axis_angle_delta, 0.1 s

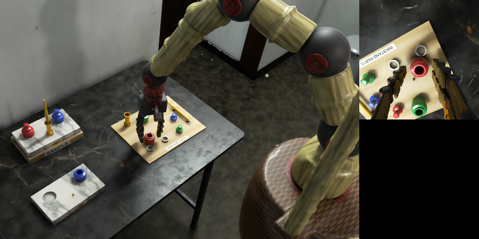R 576 180 806, 0 0 -100, 38 93 0, 54. Base. Camera -181 818 1899, 49 -50 -71, -63 -77 11

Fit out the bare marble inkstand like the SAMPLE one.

position: -0.1 0.0 -0.7; rotation: 0.86 -0.52 0.02 0.3; gripper: 3.3
base: 0.0 0.0 0.0
